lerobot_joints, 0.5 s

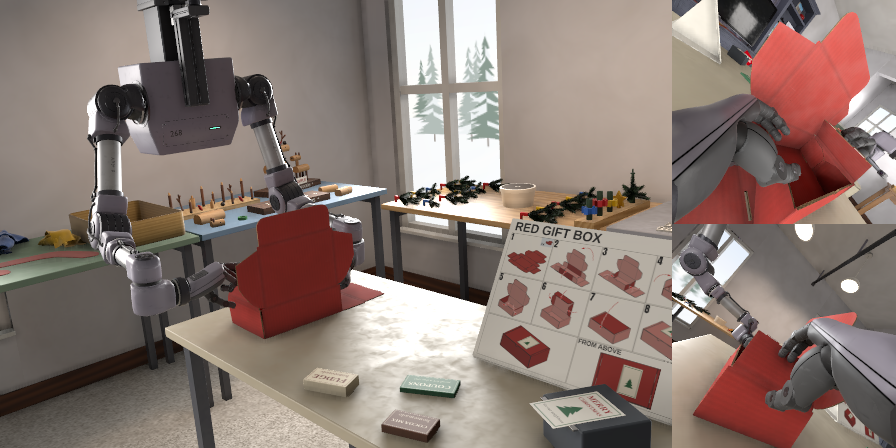R joints 16 16 73 102 -89 -91, 470 -135 863, 7 76 -64, 6 64 77, 54, tips 15 12 125, 24 80 125, 5 82 125, -11 40 66, -27 38 59. L joints 4 8 78 97 -59 -16, 476 81 836, -8 -98 -18, -99 10 -9, 45, tips 15 -17 124, 23 -77 126, 5 -77 126, -11 -40 66, -27 -38 60. Torso joints 493. Base. Camera 1822 -834 1366, -78 58 -23, 61 79 -9
{"right_j1.pos": 15.6, "right_j2.pos": 15.7, "right_j3.pos": 72.8, "right_j4.pos": 102.2, "right_j5.pos": -89.1, "right_j6.pos": -90.7, "right_grip.pos": 57, "right_thumb_x.pos": 15.1, "right_thumb_y.pos": 11.7, "right_thumb_z.pos": 124.5, "right_index_x.pos": 23.5, "right_index_y.pos": 80.1, "right_index_z.pos": 125.1, "right_middle_x.pos": 5.0, "right_middle_y.pos": 81.9, "right_middle_z.pos": 125.4, "right_ring_x.pos": -11.3, "right_ring_y.pos": 39.6, "right_ring_z.pos": 65.8, "right_little_x.pos": -27.0, "right_little_y.pos": 37.6, "right_little_z.pos": 59.4, "left_j1.pos": 4.2, "left_j2.pos": 8.0, "left_j3.pos": 78.2, "left_j4.pos": 96.7, "left_j5.pos": -59.2, "left_j6.pos": -16.2, "left_grip.pos": 47, "left_thumb_x.pos": 15.1, "left_thumb_y.pos": -16.8, "left_thumb_z.pos": 124.2, "left_index_x.pos": 23.2, "left_index_y.pos": -76.8, "left_index_z.pos": 125.7, "left_middle_x.pos": 5.0, "left_middle_y.pos": -77.1, "left_middle_z.pos": 125.5, "left_ring_x.pos": -11.3, "left_ring_y.pos": -40.0, "left_ring_z.pos": 66.4, "left_little_x.pos": -27.0, "left_little_y.pos": -37.6, "left_little_z.pos": 59.8, "t1.pos": 493.3, "forward.pos": 0.0, "left.pos": 0.0, "turn_left.pos": 0.0}

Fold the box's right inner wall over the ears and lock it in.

{"right_j1.pos": 18.7, "right_j2.pos": 13.6, "right_j3.pos": 61.5, "right_j4.pos": 104.4, "right_j5.pos": -91.8, "right_j6.pos": -99.0, "right_grip.pos": 58, "right_thumb_x.pos": 15.2, "right_thumb_y.pos": 11.5, "right_thumb_z.pos": 124.5, "right_index_x.pos": 23.8, "right_index_y.pos": 81.9, "right_index_z.pos": 125.2, "right_middle_x.pos": 5.0, "right_middle_y.pos": 82.1, "right_middle_z.pos": 125.4, "right_ring_x.pos": -11.5, "right_ring_y.pos": 39.9, "right_ring_z.pos": 65.7, "right_little_x.pos": -27.2, "right_little_y.pos": 37.7, "right_little_z.pos": 59.6, "left_j1.pos": 4.1, "left_j2.pos": 7.9, "left_j3.pos": 77.8, "left_j4.pos": 96.7, "left_j5.pos": -59.3, "left_j6.pos": -16.3, "left_grip.pos": 47, "left_thumb_x.pos": 12.8, "left_thumb_y.pos": -17.0, "left_thumb_z.pos": 124.1, "left_index_x.pos": 23.3, "left_index_y.pos": -77.0, "left_index_z.pos": 125.7, "left_middle_x.pos": 5.0, "left_middle_y.pos": -75.7, "left_middle_z.pos": 124.5, "left_ring_x.pos": -11.3, "left_ring_y.pos": -40.0, "left_ring_z.pos": 66.8, "left_little_x.pos": -27.1, "left_little_y.pos": -36.9, "left_little_z.pos": 59.8, "t1.pos": 493.0, "forward.pos": 0.0, "left.pos": 0.0, "turn_left.pos": 0.0}
